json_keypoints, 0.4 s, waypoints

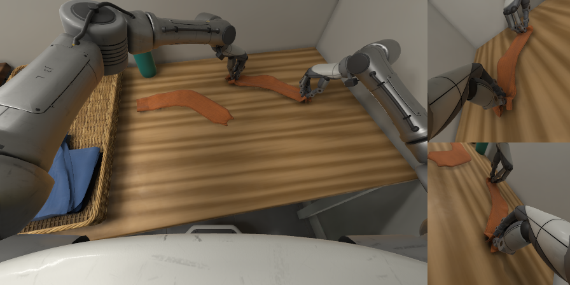R 657 -362 807, 0 0 -100, 73 68 0, 0, tips 18 46 132, 24 61 135, 6 61 135, -11 57 131. L 764 -90 806, 0 0 -100, -39 92 0, 0, tips 17 -41 136, 24 -55 136, 6 -54 136, -11 -52 131. Base. Head 0 58. Camera 126 -3 1316, 52 0 -85, 0 -100 0
{"right": {"points": [656.8, -361.5, 926.8, 649.7, -368.4, 806.8, 664.3, -354.7, 806.8], "thumb": [18.0, 45.8, 131.9], "index": [24.2, 60.8, 134.6], "middle": [6.3, 60.6, 134.6], "ring": [-11.4, 56.9, 131.2]}, "left": {"points": [764.3, -89.6, 926.3, 760.3, -80.7, 806.2, 768.2, -99.1, 806.3], "thumb": [16.8, -41.1, 135.6], "index": [24.2, -54.8, 135.9], "middle": [6.3, -54.2, 136.4], "ring": [-11.1, -51.7, 131.4]}, "base": [0.0, 0.0, 0.000], "head": [0.002, 1.014]}

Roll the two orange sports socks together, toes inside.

{"right": {"points": [652.1, -354.7, 964.5, 645.0, -361.8, 844.5, 659.6, -348.1, 844.5], "thumb": [18.0, 55.8, 128.0], "index": [23.1, 52.9, 131.7], "middle": [6.3, 57.3, 133.4], "ring": [-11.4, 57.7, 131.2]}, "left": {"points": [760.5, -82.2, 964.6, 756.6, -73.5, 844.6, 764.5, -91.9, 844.6], "thumb": [19.8, -63.0, 127.6], "index": [21.6, -41.8, 131.0], "middle": [5.8, -47.5, 133.1], "ring": [-11.1, -52.1, 131.7]}, "base": [-0.2, 0.2, 0.000]}
